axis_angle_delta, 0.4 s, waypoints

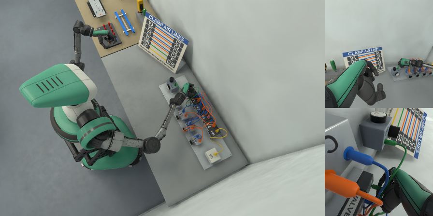R 742 -228 90, 81 -38 -44, 42 91 0, 0, tips 16 35 106, 19 56 109, 7 44 64, -10 42 57, -21 41 52. L 411 257 323, 8 -70 -70, -98 9 -20, 12, tips 17 -28 106, 17 -67 108, 7 -44 74, -10 -40 66, -21 -39 59. Base. Camera 162 -627 1425, 22 29 -93, 81 -59 0

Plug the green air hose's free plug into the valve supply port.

right position: 0.0 -0.1 -0.5; rotation: -0.65 0.68 -0.34 0.2; gripper: 0.0; thumb: 0.5 2.3 -1.4; index: 0.5 -2.2 -1.6; middle: 0.0 0.1 -0.1; ring: 0.0 0.1 -0.1; little: 0.0 0.1 -0.1
left position: 0.0 0.0 0.0; gripper: 1.2; thumb: 0.0 0.0 0.0; index: 0.0 0.0 0.0; middle: 0.0 0.0 0.0; ring: 0.0 0.0 0.0; little: 0.1 -0.1 0.0
